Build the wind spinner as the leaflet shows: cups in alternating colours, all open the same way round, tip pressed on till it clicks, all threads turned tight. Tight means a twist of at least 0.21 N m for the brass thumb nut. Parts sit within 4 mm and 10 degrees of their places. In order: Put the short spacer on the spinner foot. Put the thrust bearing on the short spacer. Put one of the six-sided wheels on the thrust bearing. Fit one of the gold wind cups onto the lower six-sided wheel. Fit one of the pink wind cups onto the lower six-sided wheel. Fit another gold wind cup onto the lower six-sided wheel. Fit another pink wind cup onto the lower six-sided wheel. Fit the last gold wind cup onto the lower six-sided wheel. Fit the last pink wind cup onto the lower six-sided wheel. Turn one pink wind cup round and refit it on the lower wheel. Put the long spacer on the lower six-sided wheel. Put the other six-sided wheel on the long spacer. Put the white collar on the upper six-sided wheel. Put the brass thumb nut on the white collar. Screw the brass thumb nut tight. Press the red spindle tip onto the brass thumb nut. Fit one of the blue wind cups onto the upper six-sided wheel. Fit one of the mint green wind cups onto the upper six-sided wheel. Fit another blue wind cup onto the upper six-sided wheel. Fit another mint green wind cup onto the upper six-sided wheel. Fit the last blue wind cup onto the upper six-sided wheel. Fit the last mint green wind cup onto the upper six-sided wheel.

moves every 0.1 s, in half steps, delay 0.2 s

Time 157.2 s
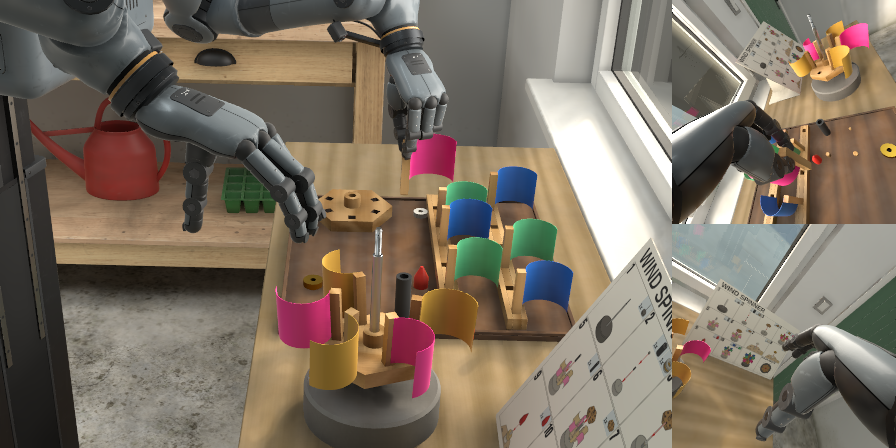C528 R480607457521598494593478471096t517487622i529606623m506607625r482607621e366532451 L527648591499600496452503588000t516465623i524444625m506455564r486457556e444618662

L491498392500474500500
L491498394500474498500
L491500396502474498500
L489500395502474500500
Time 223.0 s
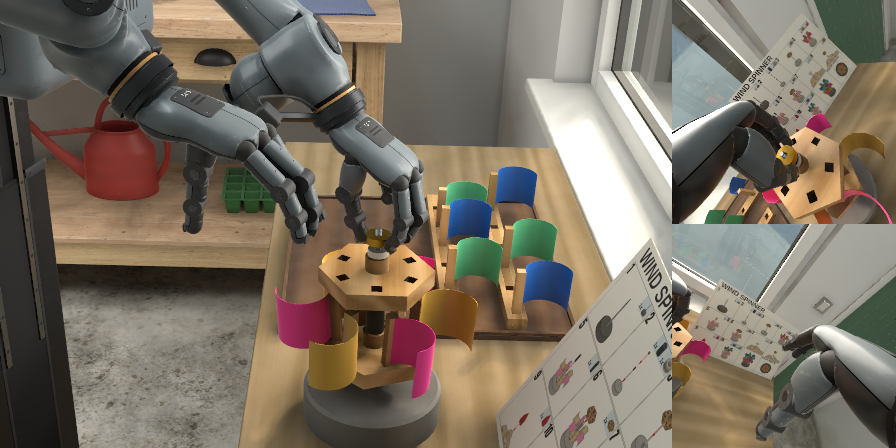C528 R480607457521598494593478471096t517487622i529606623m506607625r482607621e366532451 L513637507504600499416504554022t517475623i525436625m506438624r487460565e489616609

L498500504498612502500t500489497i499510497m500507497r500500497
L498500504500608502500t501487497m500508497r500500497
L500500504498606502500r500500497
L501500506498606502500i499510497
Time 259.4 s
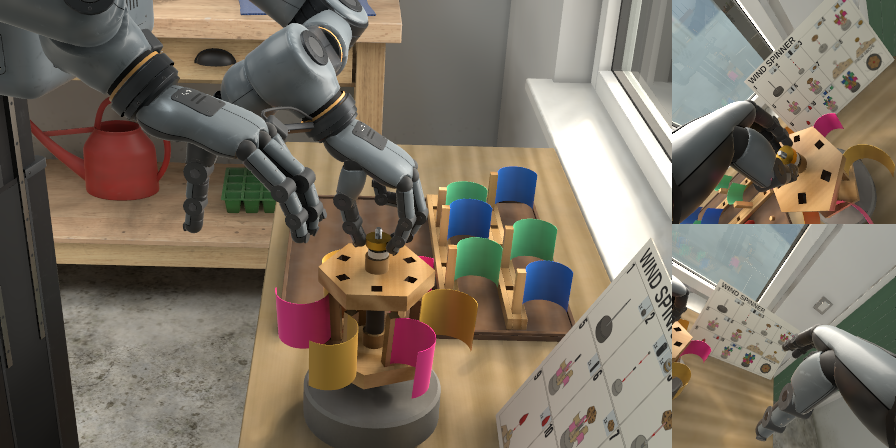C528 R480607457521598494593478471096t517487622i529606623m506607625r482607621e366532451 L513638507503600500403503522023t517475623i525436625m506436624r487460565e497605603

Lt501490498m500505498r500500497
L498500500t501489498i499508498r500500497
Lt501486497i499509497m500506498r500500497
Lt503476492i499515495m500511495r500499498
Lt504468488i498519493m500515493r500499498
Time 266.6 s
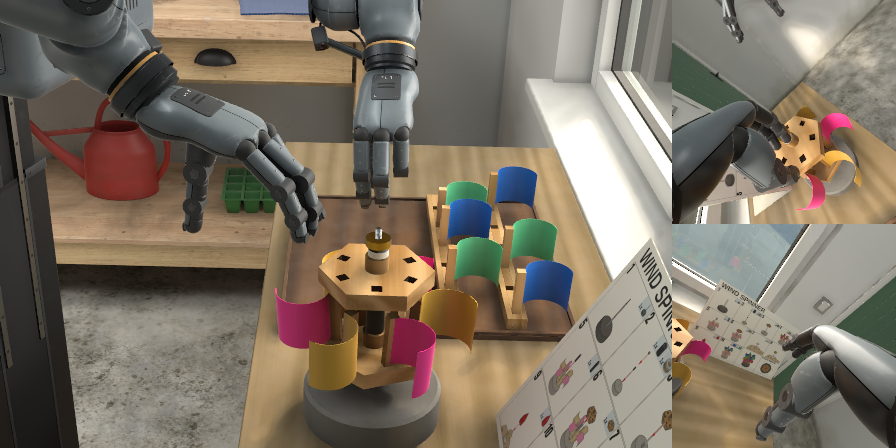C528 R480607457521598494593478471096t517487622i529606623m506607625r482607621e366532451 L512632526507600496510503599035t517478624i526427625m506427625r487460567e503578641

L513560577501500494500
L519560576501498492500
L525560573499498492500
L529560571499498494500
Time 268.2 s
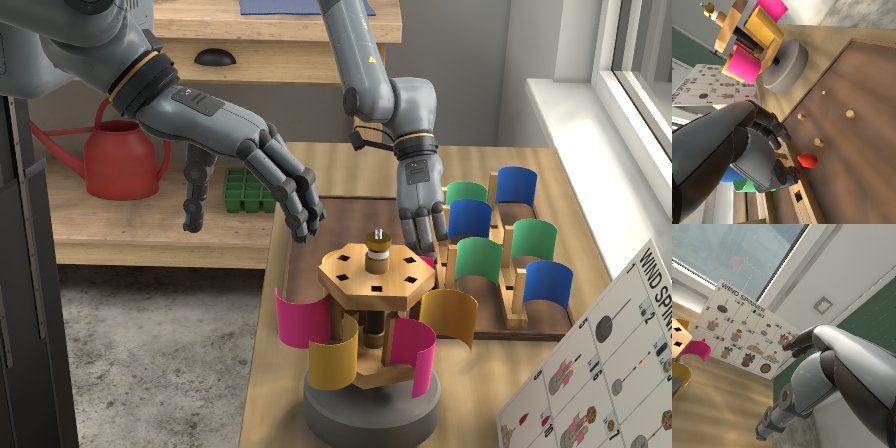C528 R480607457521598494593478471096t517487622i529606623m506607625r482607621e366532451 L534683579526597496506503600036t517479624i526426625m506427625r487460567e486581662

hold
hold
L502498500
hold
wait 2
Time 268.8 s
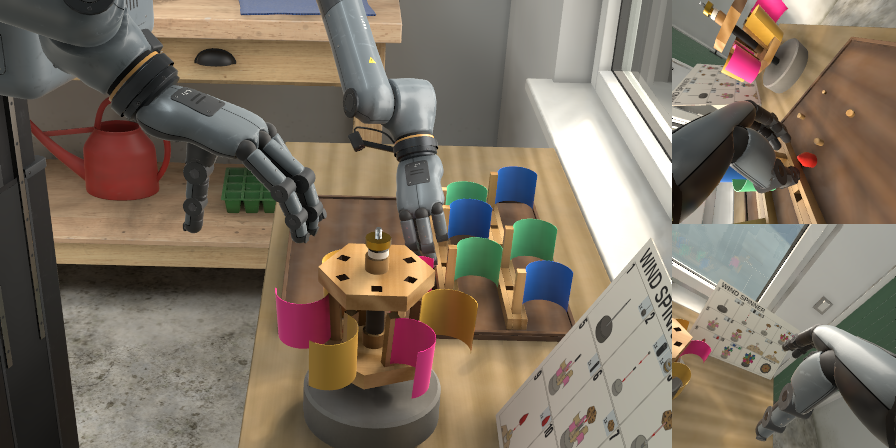C528 R480607457521598494593478471096t517487622i529606623m506607625r482607621e366532451 L535683579526597496506503600036t517479624i526426625m506427625r487460567e486581662

hold
L500500498e487520506
Le473538511
Le467544512
Le465546510
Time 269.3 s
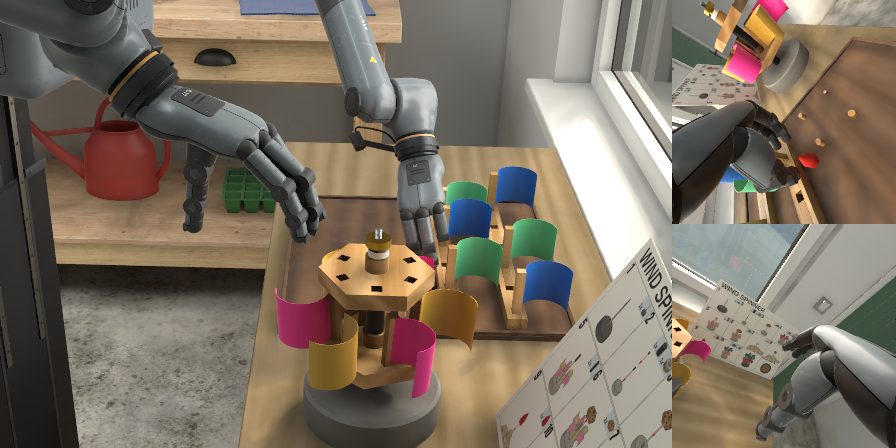C528 R480607457521598494593478471096t517487622i529606623m506607625r482607621e366532451 L535683579526597496506503600036t517479624i526426625m506427625r487460567e485583663

L500500500e463550507
Le460552503
Le458554499
Le455558493
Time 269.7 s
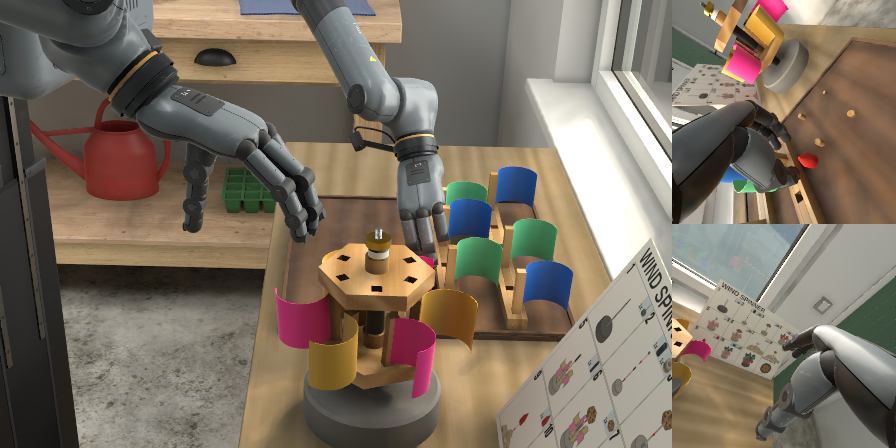C528 R480607457521598494593478471096t517487622i529606623m506607625r482607621e366532451 L535683579526597496506503600036t517479624i526426625m506427625r487460567e477593665

L500500498e452562488
L500500498500502498500e451562482
Le450562474
Le451564466
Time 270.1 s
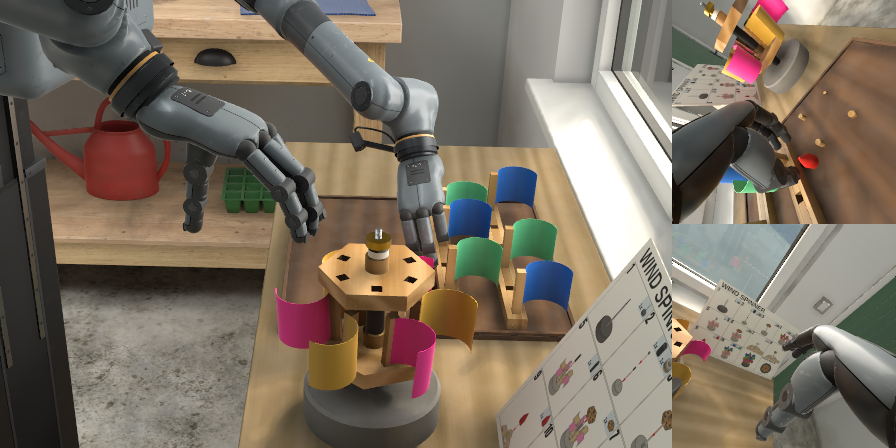C528 R480607457521598494593478471096t517487622i529606623m506607625r482607621e366532451 L535683579526597496506503600036t517479624i526426625m506427625r487460567e468606664

Le452562457
Le454560449
Le462548450
hold
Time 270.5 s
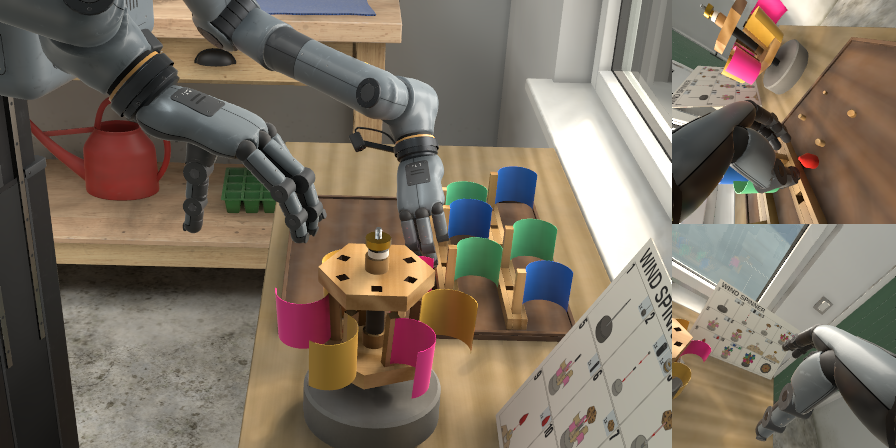C528 R480607457521598494593478471096t517487622i529606623m506607625r482607621e366532451 L535683579526596495507503600036t517479624i526426625m506427625r487460567e457619657

hold
hold
L500520502
L498540504
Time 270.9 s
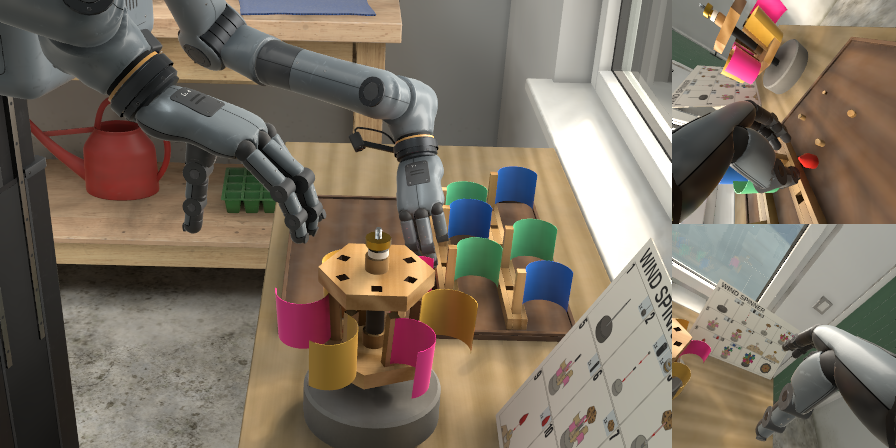C528 R480607457521598494593478471096t517487622i529606623m506607625r482607621e366532451 L535683579526596496507503600036t517479624i526426625m506427625r487460567e452625650

L498540502500498502500
L500532500t500497500i500505500m500503500e498510486
L500526500t500492500i499510500m500509500
L498524500t500491500i499510500m500510500
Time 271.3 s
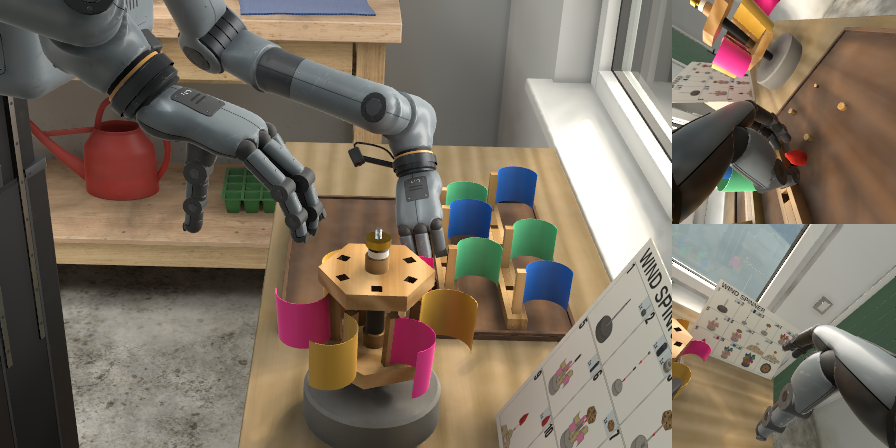C528 R480607457521598494593478471096t517487622i529606623m506607625r482607621e366532451 L535690580525597496506503600036t517479624i526427625m506427625r487460567e452626649

L498514500t501493499i500504499m500503499r500500499
Lt500500499i500504500m500502500r500499500
Lt500502500i500502500m500505500
Li500501499m500505500r500500501
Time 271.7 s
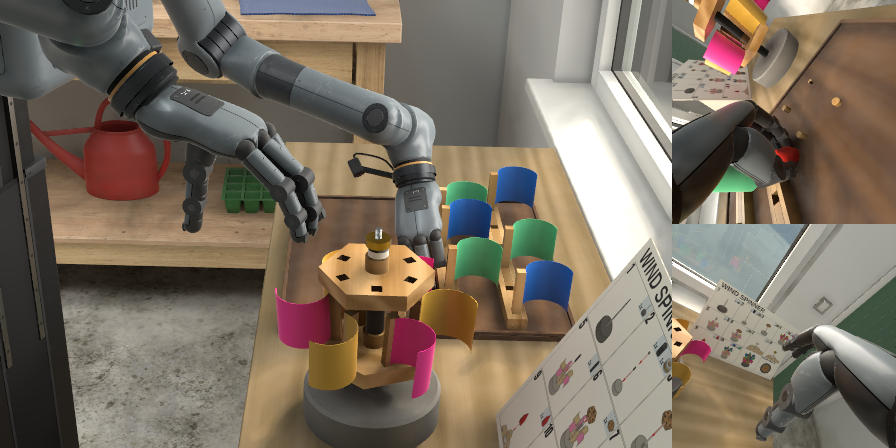C528 R480607457521598494593478471096t517487622i529606623m506607625r482607621e366532451 L534694580525597496506503600019t517471623i525435625m506435624r487460566e451628647

L500506504m500505500
Lt500501500m500505500
Li500499500m500505500
Li500498501m500505500
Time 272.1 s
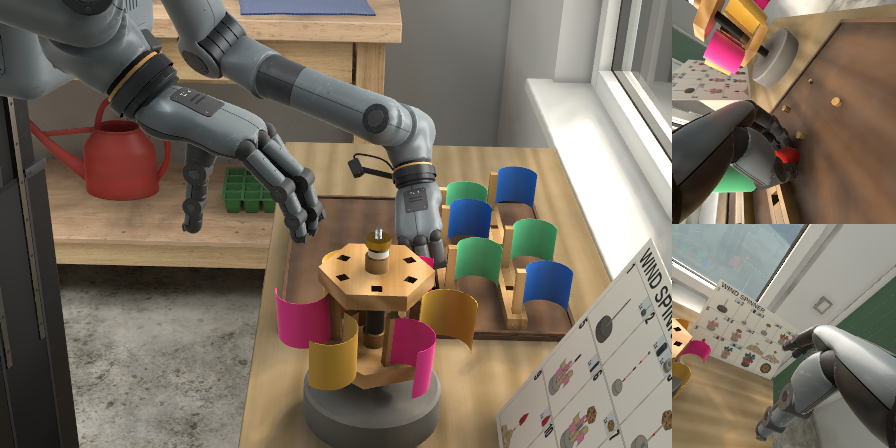C528 R480607457521598494593478471096t517487622i529606623m506607625r482607621e366532451 L534694579525597495506503600019t517473623i525436624m506441625r487460567e451628647

Lm500505500
Lt501489498i500503500m500504498r500500498
Lt502479494i499508497m500507495r500500497
Lt503473491i499513496m500510494r500500497
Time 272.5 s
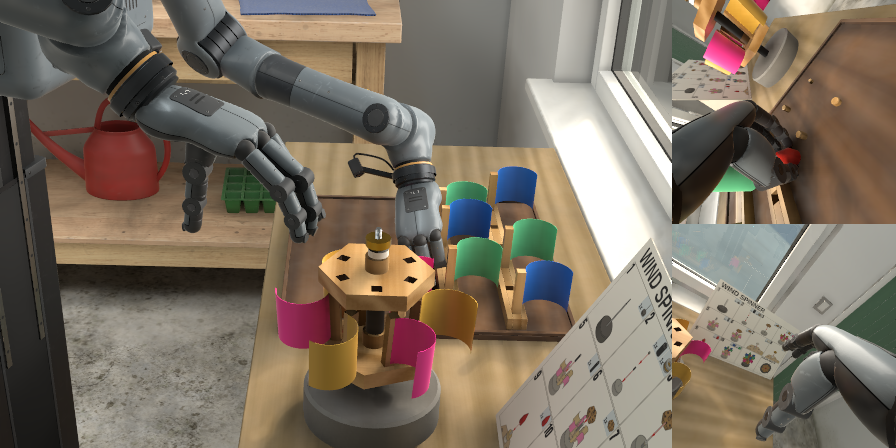C528 R480607457521598494593478471096t517487622i529606623m506607625r482607621e366532451 L535694580525597495506503600018t517475623i525435625m506446625r487460567e451628647

Lt503479493i499514496r500500497
Li499515495m500504498r500500497
Li499517495m500504499r500500497
Lt504481493m500504498r500500497
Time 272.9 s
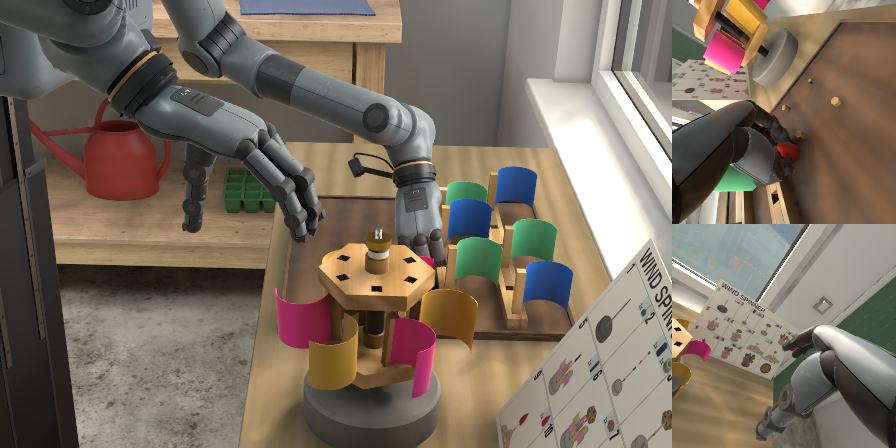C528 R480607457521598494593478471096t517487622i529606623m506607625r482607621e366532451 L535694580525597495506503600004t516465622i525435625m506455620r487460563e451628647

Lt504480493i499518495m500505498r500500497
hold
L500502502t505478492i498518494m500505498r500499498
L500500502
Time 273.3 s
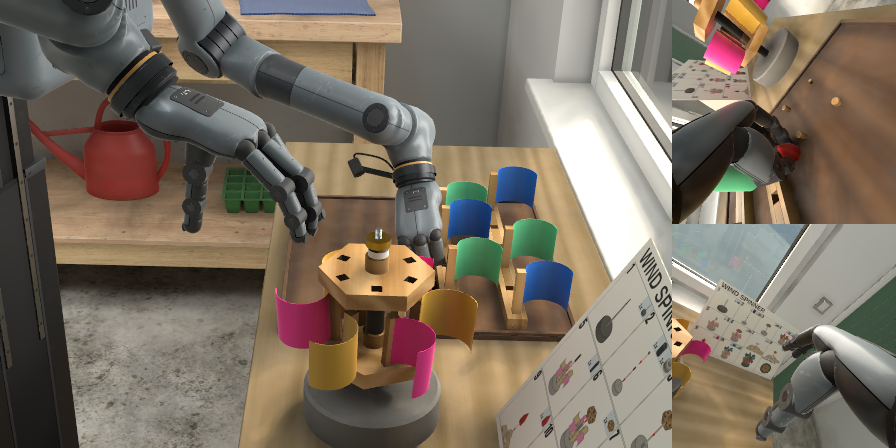C528 R480607457521598494593478471096t517487622i529606623m506607625r482607621e366532451 L534694580525597495506503600004t516465622i525435625m506456620r487460560e451628647

hold
Li498519494r500499499
hold
hold
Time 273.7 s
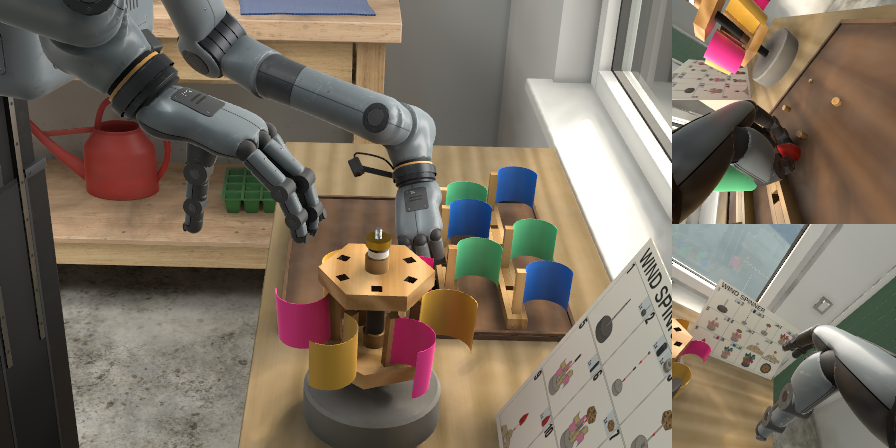C528 R480607457521598494593478471096t517487622i529606623m506607625r482607621e366532451 L535694580525597496506503600003t516465622i525435625m506457621r487459558e451628647

L500492500
L500484500t505478492i498521493m500505497r500499499
L500474500
L500472500
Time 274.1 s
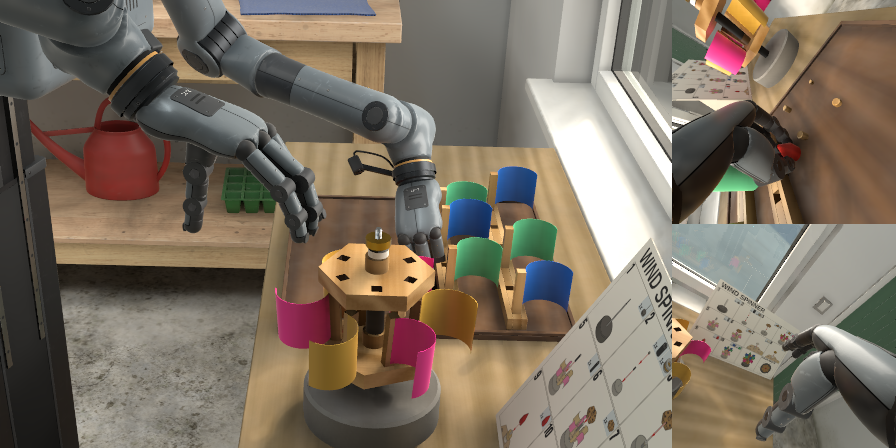C528 R480607457521598494593478471096t517487622i529606623m506607625r482607621e366532451 L534693580525597496506503600003t516465622i525435626m506457621r487458557e451627648

L500480500
hold
hold
hold
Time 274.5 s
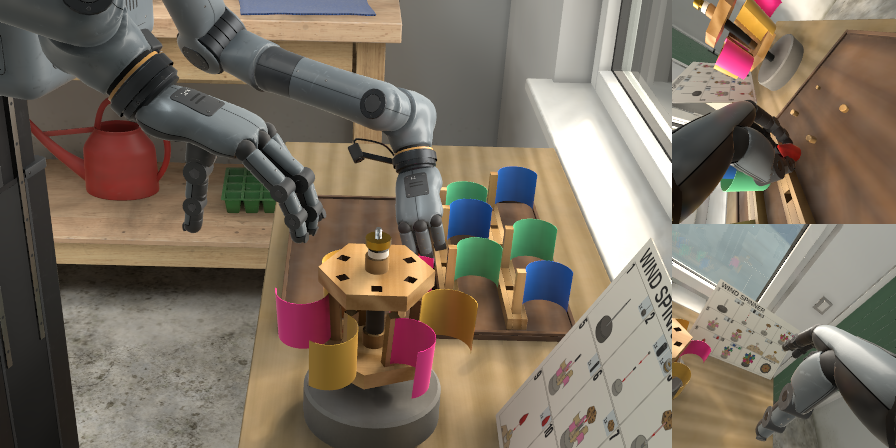C528 R480607457521598494593478471096t517487622i529606623m506607625r482607621e366532451 L534688580525597496506503600003t516466623i525435626m506458620r486457556e451627649

L500482500t503488497i499510497m500502499
L500466500t500501500i500501500m500501500
L500474500i500499500m500499500
Lt500501500i500499500m500498500
Lt500501500i500498500m500497500
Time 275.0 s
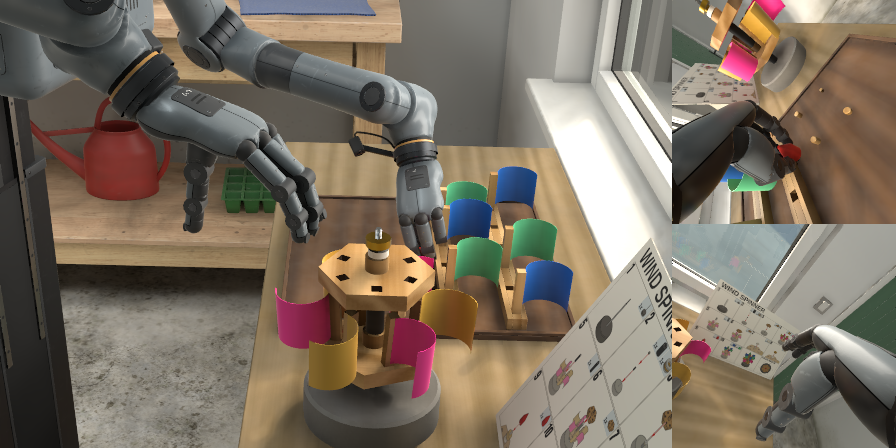C528 R480607457521598494593478471096t517487622i529606623m506607625r482607621e366532451 L535685580525597496506503600004t516466623i525435626m506457621r486457556e451626650

Lt500502499i500498499m500497500
Lt500508500i501494499m500484502r500502504
Lt501513500i501490499m500480502r500503506
Lt501510501i501494500m500478503r500502507
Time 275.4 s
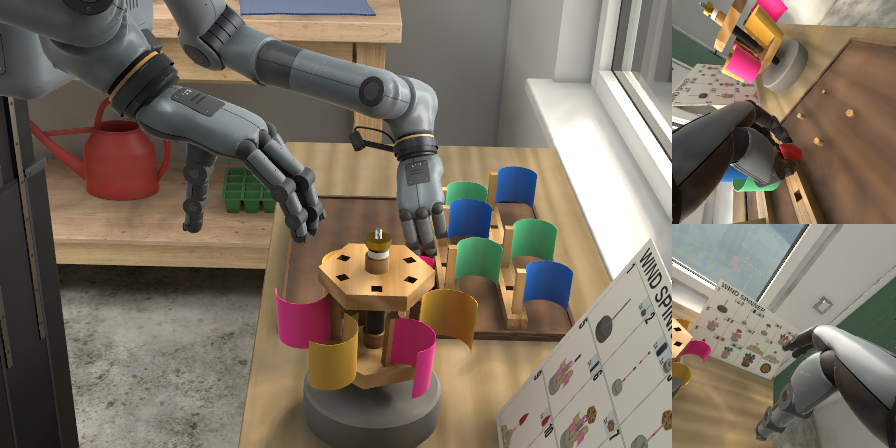C528 R480607457521598494593478471096t517487622i529606623m506607625r482607621e366532451 L535683580525597496506503600009t516469623i525432626m506455621r486457556e451626651

Lt500504500i500499499m500485502r500501506
Li500502500r500500504
Li500502500r500500503
L502506500500508500500
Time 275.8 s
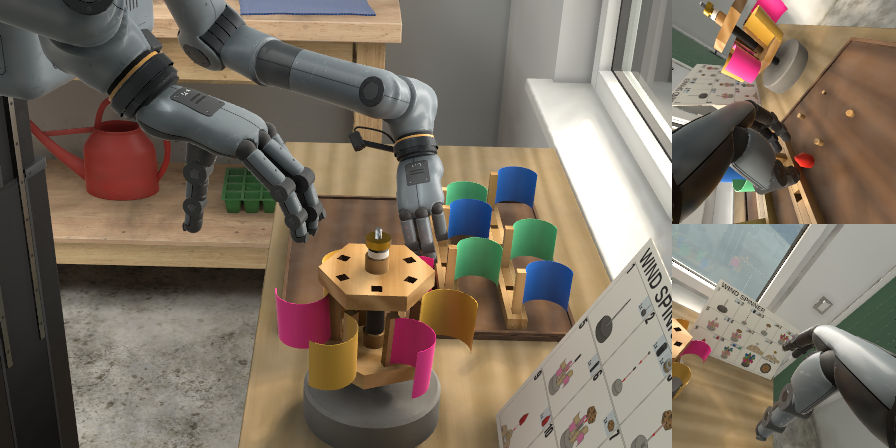C528 R480607457521598494593478471096t517487622i529606623m506607625r482607621e366532451 L534683580525597496506503600036t517480623i526425625m506430624r487460564e451626651

L504518498500518500500
L506526497500522500500
L506526499500520498500
L504526500500516498500
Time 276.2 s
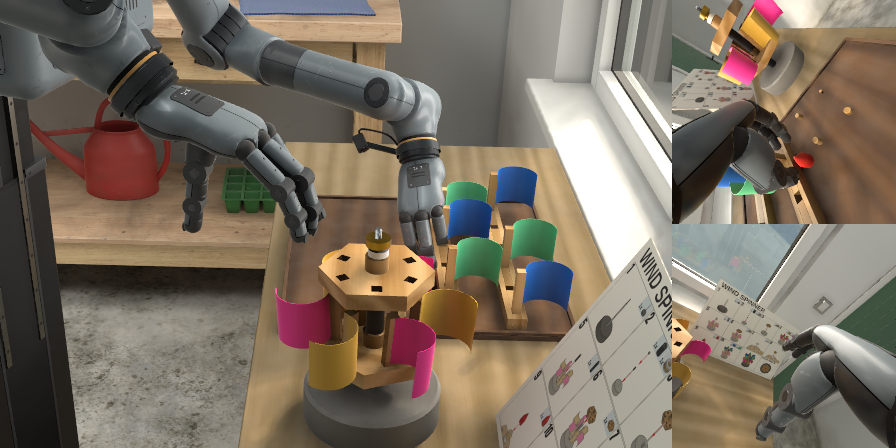C528 R480607457521598494593478471096t517487622i529606623m506607625r482607621e366532451 L535685579525597494513503599036t516479623i526427625m506427624r487460567e454625650

L502524500500508500500
L500522500t500495501i499506500m500505501
L500520500t500490501i499512500m500510501
L500516500t500489500i499511500m500511500
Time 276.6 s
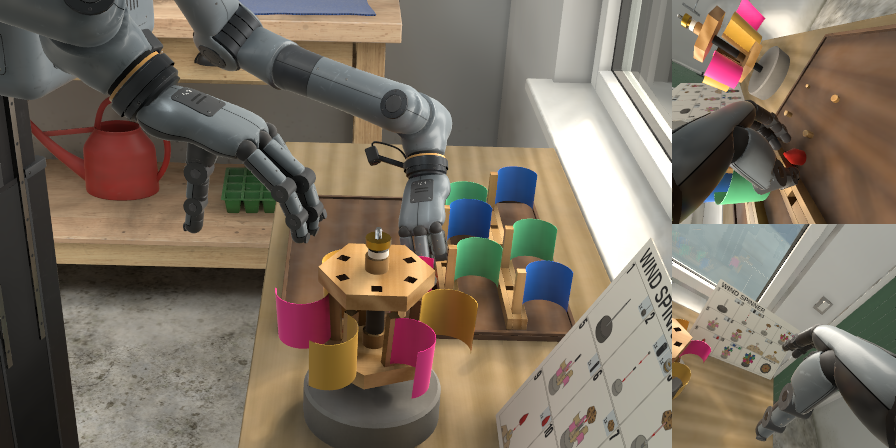C528 R480607457521598494593478471096t517487622i529606623m506607625r482607621e366532451 L536691579525596491524503597036t516479623i526427625m506427624r487460567e458625648

Lt501496499i500503499m500503499
Lt502488497i500506498m500505498r500500498
Lt503479493i499511496m500508496r500500497
L498502500t502483495i499510497m500507497r500500497
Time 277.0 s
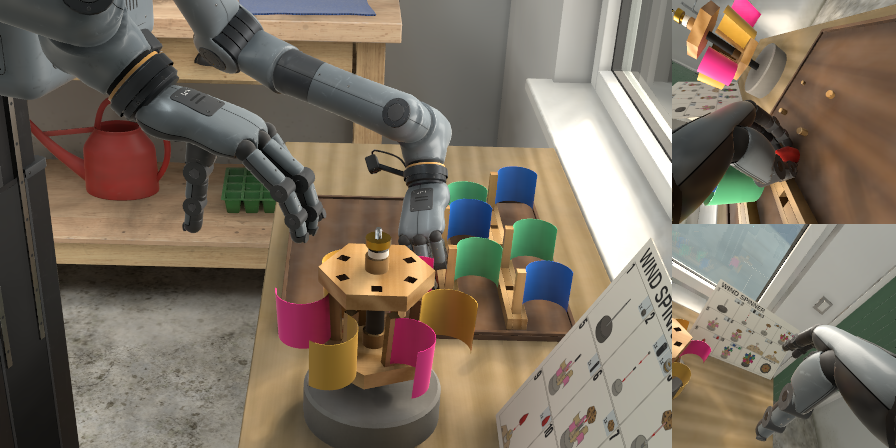C528 R480607457521598494593478471096t517487622i529606623m506607625r482607621e366532451 L536694579525596491524503597018t516471624i525436625m506437624r487460567e458625647

Lt502483494i499512496m500505498r500500497
Lt503481493i499514496m500505498r500500497
Lt504479492i499515495m500507497r500500497
Lr500500497
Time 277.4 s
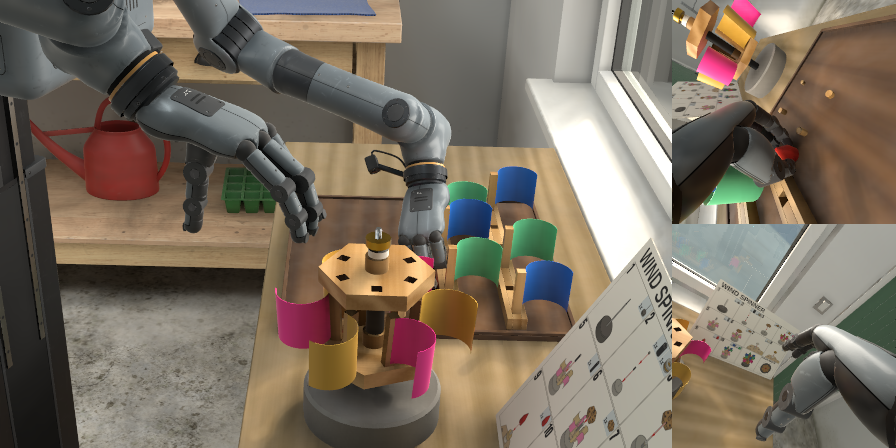C528 R480607457521598494593478471096t517487622i529606623m506607625r482607621e366532451 L536694579525596491524503597013t516467623i525436624m506441623r487460563e458626647

Lr500500497
hold
L500494500r500499498
L500484500
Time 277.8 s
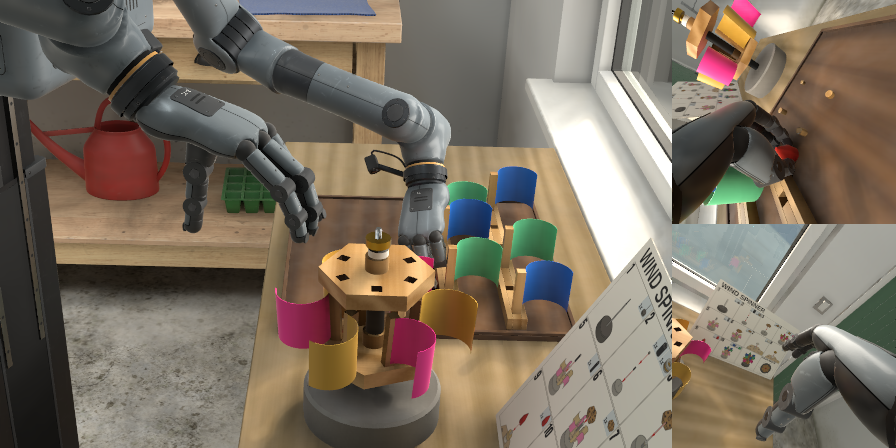C528 R480607457521598494593478471096t517487622i529606623m506607625r482607621e366532451 L536694579525596491524503597012t516467623i525436625m506441623r487460560e458626647

L500470500
L500454500r500499499
L500436496500496500500
L499422490500492500500
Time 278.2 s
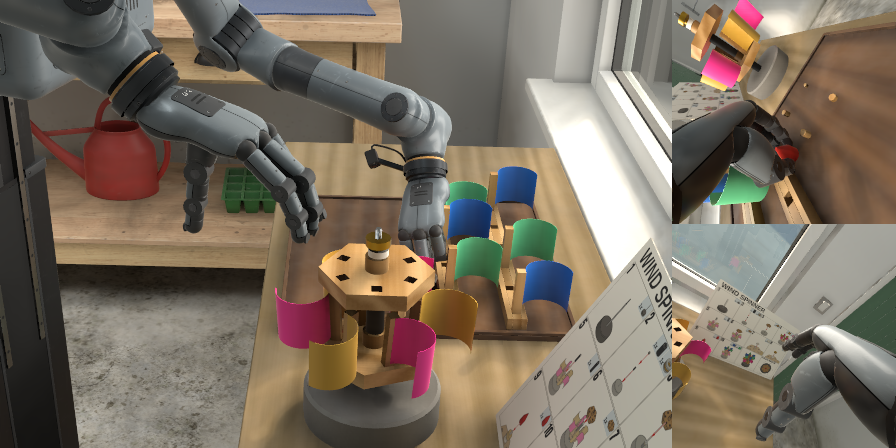C528 R480607457521598494593478471096t517487622i529606623m506607625r482607621e366532451 L536691579525596491524503597012t516467623i525436625m506441623r487459557e458625648

L495412478500488500500e495496509
L492408467500484500500e496502498
L486414449500478502500
L484424435500474500500
